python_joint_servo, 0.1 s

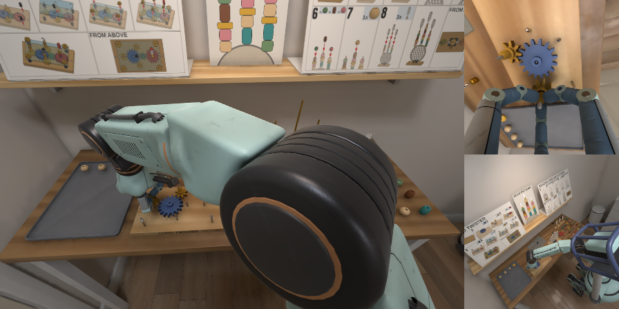R joints -48 25 75 -16 64 -82, 443 415 63, 15 5 -99, -71 70 -7, 8, tips 0 -13 132, 10 5 131, -11 5 132. Torso joints 28. Base. Head -3 42. Camera 105 206 518, 74 -4 -67, -5 -100 0
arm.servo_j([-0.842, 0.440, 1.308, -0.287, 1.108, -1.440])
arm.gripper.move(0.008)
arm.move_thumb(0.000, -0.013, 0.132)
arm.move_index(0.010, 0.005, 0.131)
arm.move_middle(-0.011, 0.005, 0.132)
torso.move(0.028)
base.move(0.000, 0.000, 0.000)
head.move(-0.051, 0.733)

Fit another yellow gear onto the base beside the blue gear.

arm.servo_j([-0.833, 0.445, 1.318, -0.272, 1.097, -1.464])
arm.gripper.move(0.000)
arm.move_thumb(0.000, -0.010, 0.130)
arm.move_index(0.005, 0.002, 0.128)
arm.move_middle(-0.008, 0.003, 0.130)
